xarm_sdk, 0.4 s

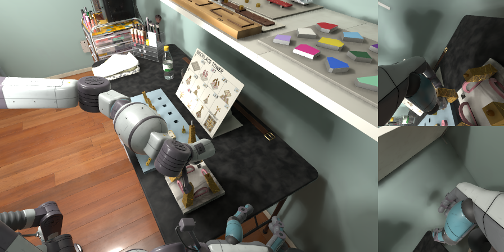R 648 -642 996, 90 30 -31, 32 -95 0, 45, tips 21 26 153, 30 91 154, 6 91 154. L 726 -314 857, 20 49 -85, -98 17 -13, 6, tips 22 -39 153, 24 -77 155, 9 -55 79. Base. Camera 372 -719 1540, 44 57 -70, 78 -63 -2
right.set_servo_cartesian([648.4, -642.1, 995.9, 180.0, -72.2, 18.6])
right.set_gripper_position(320)
right.move_thumb(21.4, 25.8, 153.2)
right.move_index(29.7, 90.8, 154.4)
right.move_middle(5.9, 91.1, 154.4)
left.set_servo_cartesian([726.0, -313.8, 857.3, -171.5, 30.7, -95.6])
left.set_gripper_position(45)
left.move_thumb(21.5, -39.4, 152.7)
left.move_index(23.9, -76.8, 154.8)
left.move_middle(8.9, -55.4, 78.5)
base.move(0.0, 0.0, 0.0)

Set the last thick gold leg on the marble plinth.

right.set_servo_cartesian([648.3, -640.9, 996.7, 179.8, -72.3, 18.9])
right.set_gripper_position(319)
right.move_thumb(21.5, 25.5, 153.3)
right.move_index(29.7, 90.9, 154.2)
right.move_middle(5.9, 90.7, 154.4)
left.set_servo_cartesian([727.1, -320.7, 839.8, -171.2, 30.8, -94.4])
left.set_gripper_position(0)
left.move_thumb(25.5, -61.4, 145.7)
left.move_index(27.5, -54.0, 146.8)
left.move_middle(8.9, -55.4, 78.4)
base.move(-0.1, -0.1, 0.0)
